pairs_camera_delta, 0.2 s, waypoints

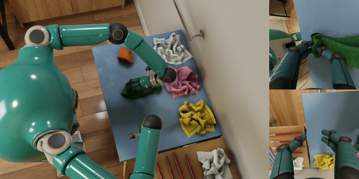R 52 222 1328, -6 41 91, -27 -89 38, 40, tips 0 -29 145, 12 28 147, -12 28 147. L -20 -7 1513, -75 25 61, 66 33 67, 1, tips 0 11 146, 12 -7 147, -12 -7 148. Base. Camera 2180, 5 -41 -91

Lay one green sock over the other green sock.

R: position x=+0 y=+0 z=+0 grip=+1 thumb thumb_x=+0 thumb_y=-1 thumb_z=+0 index index_x=+0 index_y=+1 index_z=+0 middle middle_x=+0 middle_y=+0 middle_z=+0 | L: position x=+1 y=+0 z=+0 rotation rx=+0.1 ry=+2.6 rz=-1.1 grip=-1 thumb thumb_x=+0 thumb_y=-5 thumb_z=-3 index index_x=+0 index_y=+3 index_z=-3 middle middle_x=+0 middle_y=+4 middle_z=-3 | base forward=+0 left=+0 turn_left=+0.0
